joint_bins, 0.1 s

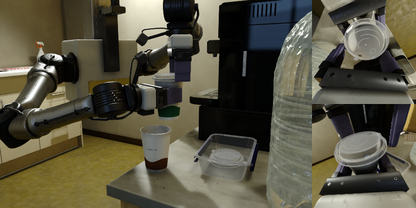R joints 62 36 -51 86 139 -50 114, 605 -86 966, 7 100 0, 100 -7 0, 65. L joints 105 -6 -85 43 98 -103 108, 619 -62 1015, 0 0 -100, -84 54 0, 94. Torso joints 152. Base. Camera 1168 -543 1086, -79 58 -20, 59 81 -2

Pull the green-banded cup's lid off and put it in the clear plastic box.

127 128 129 128 128 128 126 167 128 127 129 130 128 128 131 255 128 128 128 128
